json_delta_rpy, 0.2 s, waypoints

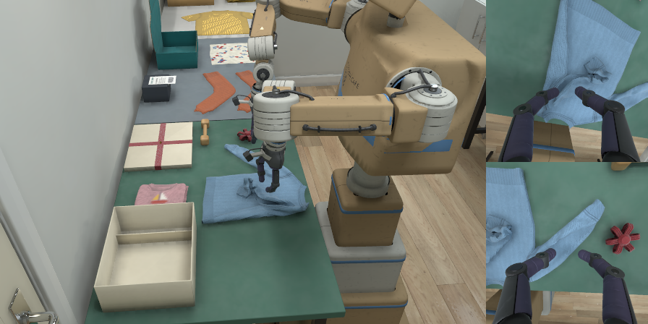R 345 -218 895, 13 6 -99, 1 -100 -6, 35, tips 0 -26 146, 0 26 146. L 321 44 902, 14 -10 -99, 41 -90 14, 25, tips 0 21 146, 0 -20 147. Base. Camera 392 987 1694, -1 -80 -60, -100 2 -1

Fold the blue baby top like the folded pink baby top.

{"right": {"position": {"x": 0.7, "y": 40.0, "z": 0.0}, "rotation": {"roll": -0.6, "pitch": -1.1, "yaw": 14.8}, "grip": 0.19, "thumb": {"thumb_x": 0.0, "thumb_y": 6.3, "thumb_z": 0.0}, "index": {"index_x": 0.0, "index_y": -6.0, "index_z": 0.0}}, "left": {"position": {"x": 30.5, "y": 29.5, "z": 0.0}, "rotation": {"roll": 1.9, "pitch": -3.2, "yaw": -5.6}, "grip": 0.20, "thumb": {"thumb_x": 0.0, "thumb_y": -0.7, "thumb_z": 0.4}, "index": {"index_x": 0.0, "index_y": 0.4, "index_z": 0.5}}, "base": {"forward": 0.1, "left": 0.3, "turn_left": 0.0}}
